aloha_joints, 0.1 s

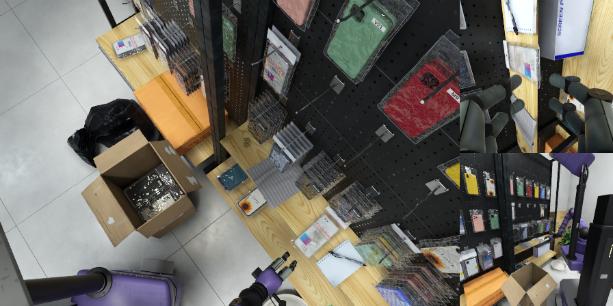R joints 5 55 30 130 -15 -46 151, 518 282 574, 55 61 -57, -38 -42 -82, 34, tips 18 -25 146, 18 25 147, -18 25 147, -18 -25 147. Torso joints 283. Camera 330 261 1801, -3 29 -95, 99 12 0
[0.091, 0.956, 0.526, 2.276, -0.266, -0.801, 2.632, 0.27, 0.018, -0.025, 0.146, 0.018, 0.025, 0.147, -0.018, 0.025, 0.147, -0.018, -0.025, 0.147, 0.283]

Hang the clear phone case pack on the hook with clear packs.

[0.124, 1.103, 0.521, 2.250, -0.385, -1.001, 2.599, 0.27, 0.018, -0.025, 0.147, 0.018, 0.025, 0.146, -0.018, 0.025, 0.146, -0.018, -0.025, 0.146, 0.283]
